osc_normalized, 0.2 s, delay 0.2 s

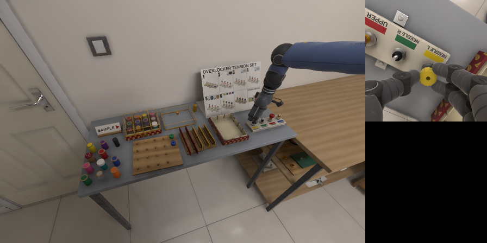R 809 -371 71, 1 1 -100, -72 69 0, 17, tips 0 -20 176, 15 18 177, -15 19 178. Base. Head 4 43. Camera 139 0 654, 72 6 -69, 7 -100 0

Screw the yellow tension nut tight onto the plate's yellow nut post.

[-0.006, -0.001, 0.000, 0.002, 0.004, -0.487, 0.99, 0.000, 0.012, -0.009, 0.000, -0.007, -0.002, 0.000, -0.022, -0.005, 0.000, 0.000, 0.000, 0.000, 0.000]
